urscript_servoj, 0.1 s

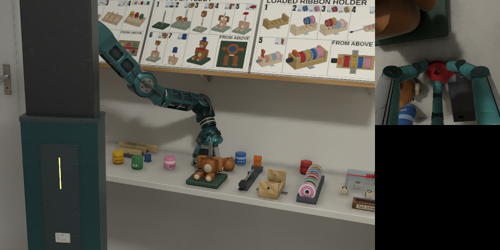R joints 59 35 41 -41 -77 -84, 267 -443 15, 0 0 -100, 82 57 0, 38, tips 0 -28 152, 24 14 152, -23 13 152. Torso joints 726. Base. Camera -1573 -461 641, 97 6 -24, 6 -100 2
servoj([1.0225, 0.6111, 0.7242, -0.7189, -1.3504, -1.4615])
rq_move(190)
set_thumb([0.000, -0.028, 0.152])
set_index([0.024, 0.014, 0.152])
set_middle([-0.023, 0.013, 0.152])
set_torso([0.726])
set_base([0.000, 0.000, 0.0000])

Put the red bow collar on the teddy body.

servoj([1.0220, 0.6076, 0.7377, -0.7187, -1.3589, -1.4680])
rq_move(215)
set_thumb([0.000, -0.023, 0.150])
set_index([0.016, 0.009, 0.149])
set_middle([-0.016, 0.009, 0.149])
set_base([0.000, 0.000, -0.0001])
